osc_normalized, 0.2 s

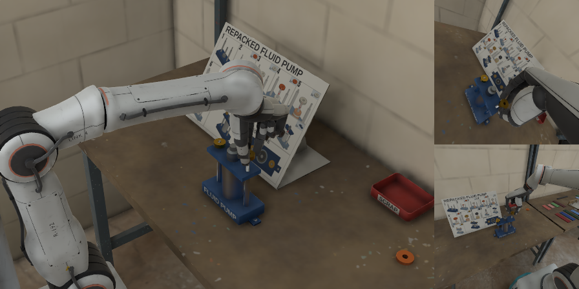R 514 83 197, 1 0 -100, 79 61 0, 21, tips 21 43 176, 34 85 178, 9 85 177, -14 58 81, -31 59 73. Base. Camera -153 -884 1104, 41 68 -60, 86 -52 0

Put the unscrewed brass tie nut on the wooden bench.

[-0.011, -0.161, 0.034, 0.005, 0.007, -0.105, 0.91, 0.000, 0.000, 0.000, 0.000, 0.000, 0.000, 0.000, 0.000, 0.000, 0.003, 0.008, -0.004, 0.000, 0.000, 0.000, 0.000, 0.000, 0.000]
